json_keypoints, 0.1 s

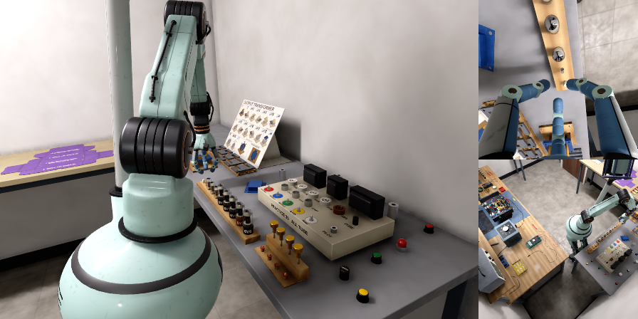R 213 454 84, 1 -1 -100, -74 67 -1, 32, tips 0 -24 146, 21 12 147, -21 12 147. Base. Camera -104 -574 493, 39 86 -33, 90 -43 -5
{"arm": {"points": [212.5, 455.2, 203.9, 232.4, 436.7, 84.2, 194.3, 471.6, 83.7], "thumb": [0.0, -23.7, 146.3], "index": [20.9, 11.6, 146.8], "middle": [-20.9, 11.7, 146.8]}, "base": [0.0, 0.0, 0.000]}

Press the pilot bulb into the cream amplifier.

{"arm": {"points": [209.4, 473.4, 185.0, 229.1, 456.0, 65.0, 189.4, 490.0, 64.9], "thumb": [0.0, -23.8, 146.3], "index": [21.2, 11.7, 147.0], "middle": [-21.3, 11.7, 147.0]}, "base": [-0.1, 0.1, 0.000]}
